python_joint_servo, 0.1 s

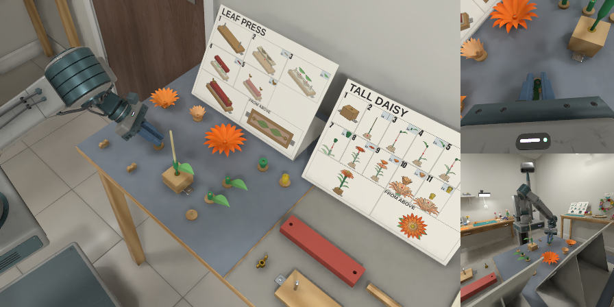R joints 27 58 50 122 69 -79 148, 561 -32 834, 43 -58 -69, -80 -60 0, 12. Torso joints 510. Camera 174 -798 1793, 41 47 -78, 76 -65 0
arm.servo_j([0.480, 1.016, 0.877, 2.125, 1.207, -1.375, 2.584])
arm.gripper.move(0.012)
torso.move(0.510)

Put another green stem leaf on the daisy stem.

arm.servo_j([0.524, 0.942, 0.941, 2.144, 1.269, -1.370, 2.525])
arm.gripper.move(0.007)
